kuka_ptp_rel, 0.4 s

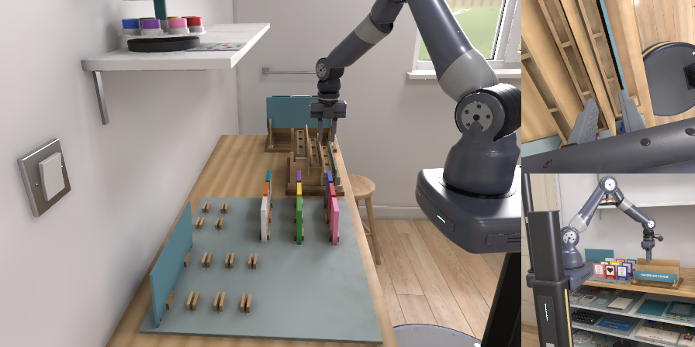R joints 57 47 81 0 52 -139, 331 -410 162, 0 0 -100, -99 13 0, 30. Torso joints 591. Base. Camera 595 812 581, -3 -91 -40, -100 5 -2

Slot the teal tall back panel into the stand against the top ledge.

PTP_REL {A1 -9.66, A2 -3.13, A3 1.95, A4 2.56, A5 2.46, A6 8.17}
